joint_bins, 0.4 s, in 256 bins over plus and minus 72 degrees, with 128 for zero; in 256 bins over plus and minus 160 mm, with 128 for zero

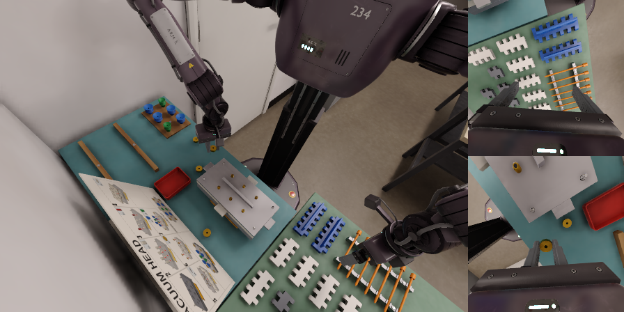R joints 86 52 -124 123 -59 -22 -76, 309 -202 100, 0 0 -100, 79 -61 0, 25. L joints 109 68 -130 113 -67 -2 -172, 401 330 182, 0 0 -100, -82 57 0, 110. Torso joints 869. Base. Camera 690 57 740, -51 -23 -83, -53 84 9

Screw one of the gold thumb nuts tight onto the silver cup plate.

136 118 129 128 124 136 85 0 128 128 128 128 128 128 128 255 129 128 128 128
